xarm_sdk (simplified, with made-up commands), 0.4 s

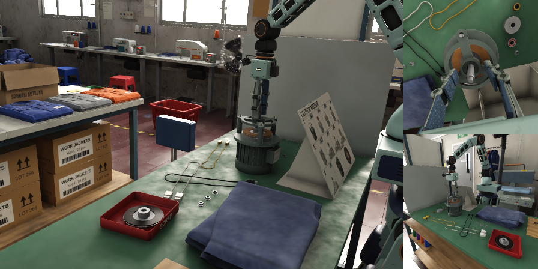R 509 -109 221, 0 0 -100, 0 -100 0, 60. Base. Camera 64 1067 520, 48 -82 -31, -86 -51 5
arm.set_servo_cartesian([508.7, -109.0, 220.7, -179.9, 0.1, 0.0])
arm.set_gripper_position(372)
base.move(0.0, 0.0, 0.0)

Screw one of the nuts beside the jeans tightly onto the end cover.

arm.set_servo_cartesian([508.3, -92.7, 289.4, -179.9, -0.1, 7.0])
arm.set_gripper_position(143)
base.move(0.0, 0.2, 0.0)
